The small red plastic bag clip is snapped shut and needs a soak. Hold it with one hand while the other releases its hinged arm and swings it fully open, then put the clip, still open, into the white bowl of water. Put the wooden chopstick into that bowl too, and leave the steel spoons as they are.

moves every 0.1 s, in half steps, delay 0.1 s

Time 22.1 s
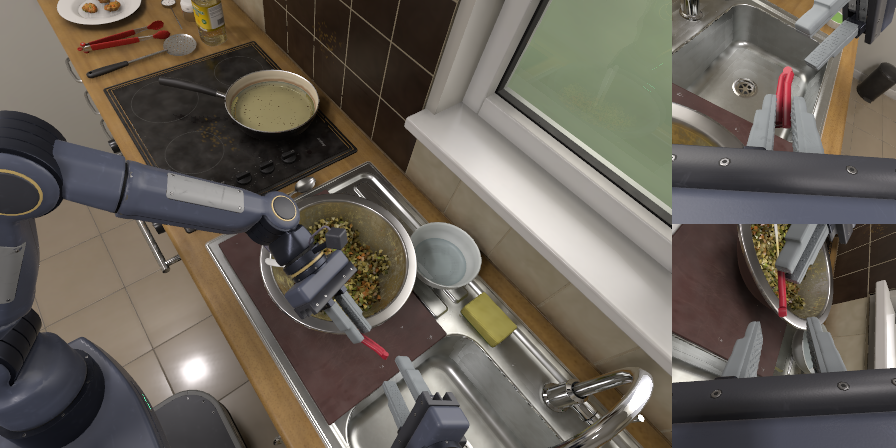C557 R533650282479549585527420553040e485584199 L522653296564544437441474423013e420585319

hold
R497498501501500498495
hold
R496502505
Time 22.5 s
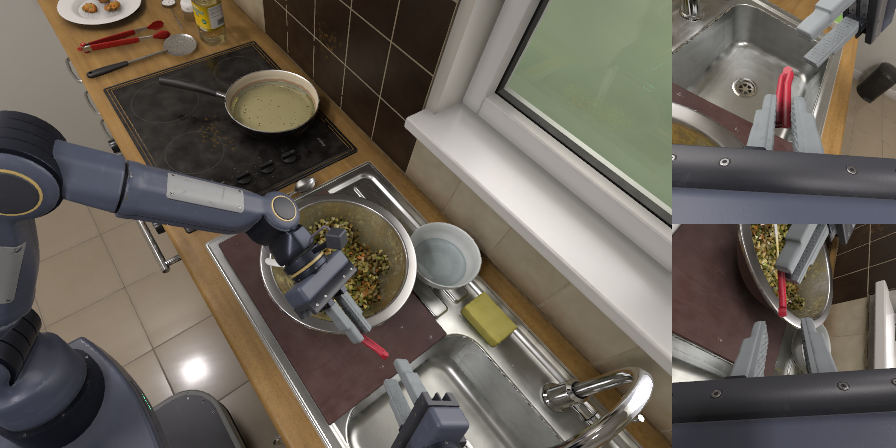C557 R533650282479549585526419553030e484584199 L522653296564544437441474423013e420585319

R491508516506500496500
R490514526513498494500
R490518530514498493500
R491516529511500494497
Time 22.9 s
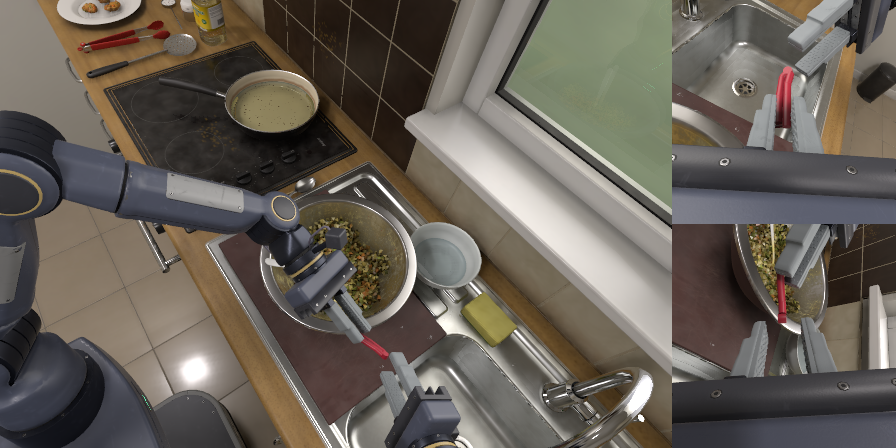C557 R532653287480544588523415548030e487586199 L522653296564544437441474423013e420585319

R491512522508500497497
R493508517503500499497
R494506515500500500497
R495504513500500500497
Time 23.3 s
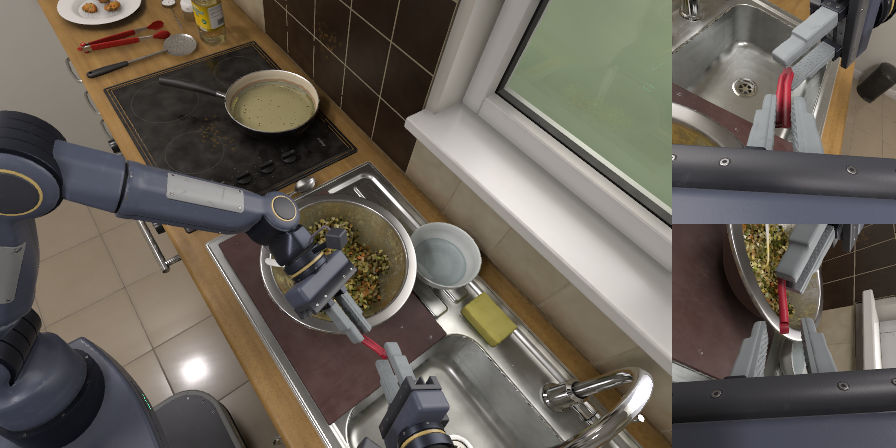C557 R531655291480541589522413545027e489587201 L522653296564544437441474423013e420585319

hold
R497498501
R496498499500500500494
hold
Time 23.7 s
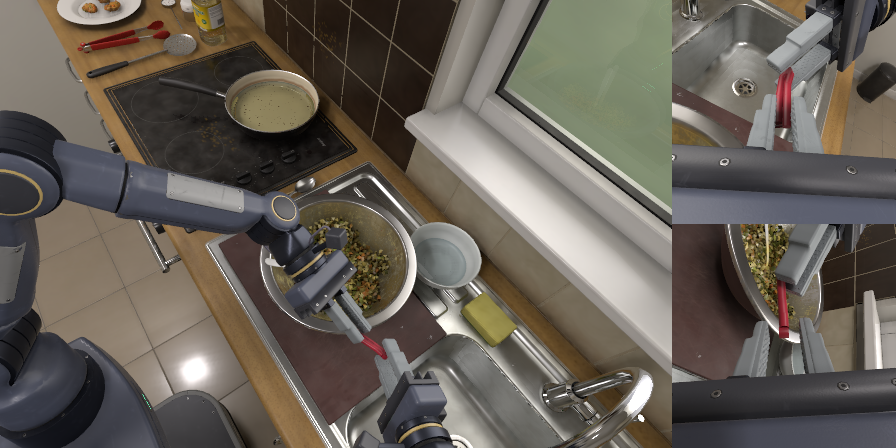C557 R531655292480541589522413545021e489587201 L522653296564544437441474423013e420585319

R498498499500500500494
hold
R497498501500500500495
hold
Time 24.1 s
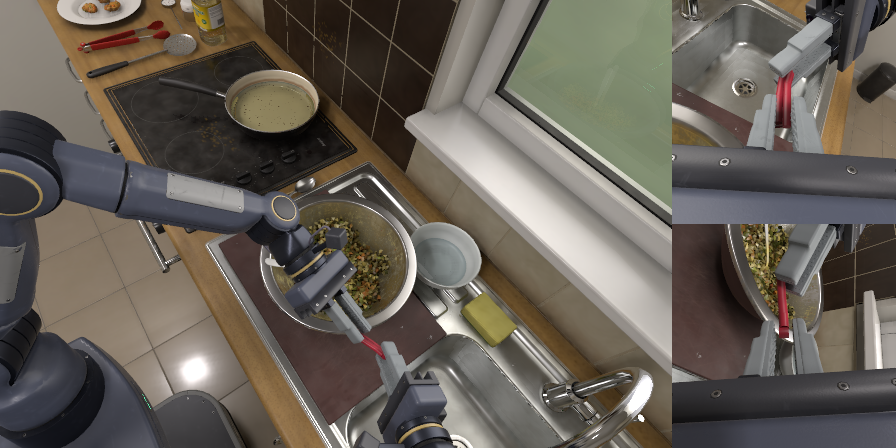C557 R531655292480541589522413545010e489587201 L522653296564544437441474423013e420585319

R498498499501500498497
R498498499
hold
hold
R498498499500500500497 L498498499500500500517
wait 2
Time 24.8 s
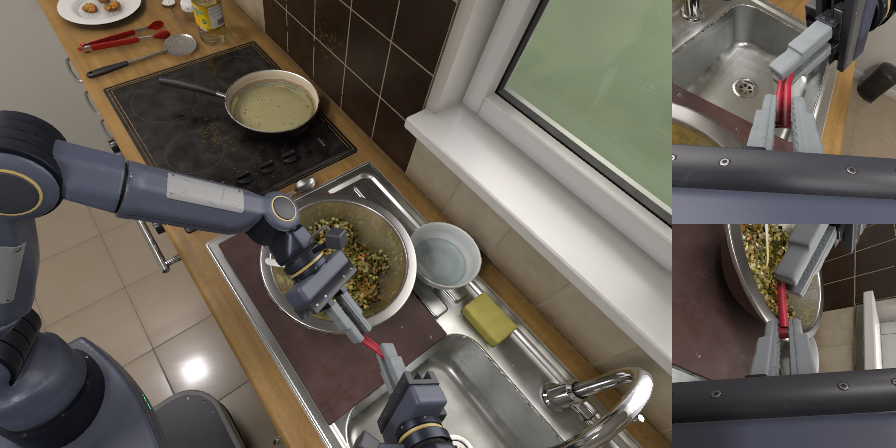C557 R531655292480541589522413545008e489587201 L523653296564544437441475423013e420585319

hold
hold
hold
L496498500501500498500
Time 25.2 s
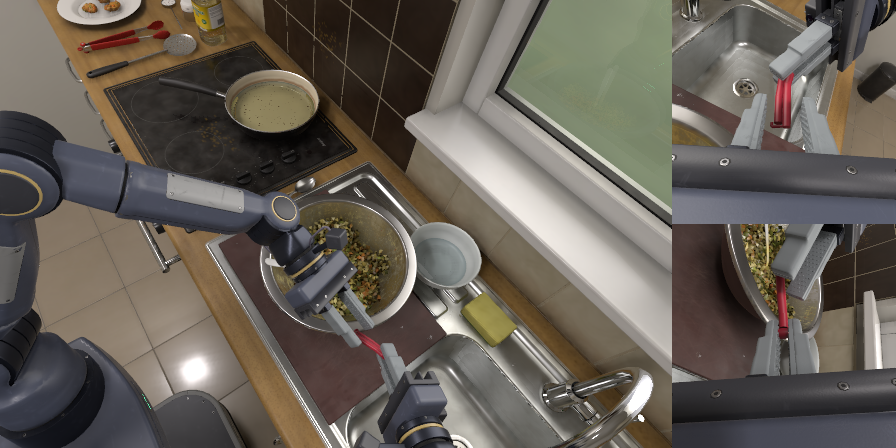C557 R531655292480541589522413545007e489587201 L523653296564544437441475423030e420585319

L496498500509500495500
L494498498516498491500
L493498495523496485500
L493496495529496481500
